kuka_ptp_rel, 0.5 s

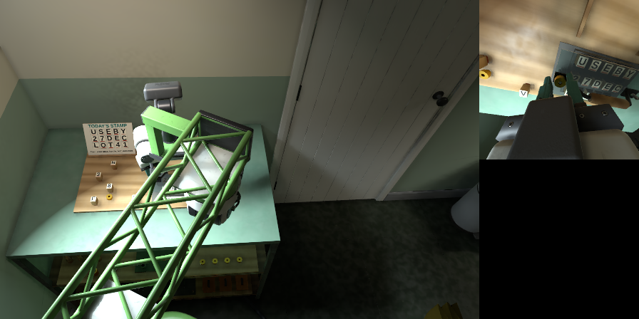R joints -4 64 -98 126 64 -99 75, 528 373 92, 0 0 -100, 81 -58 1, 29. Torso joints 499. Base. Camera -98 -224 1266, 57 21 -79, 41 -91 6

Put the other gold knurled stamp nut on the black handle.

PTP_REL {A1 -8.73, A2 4.72, A3 1.93, A4 -1.35, A5 4.68, A6 1.74, A7 6.22}
GRIP(34.2)
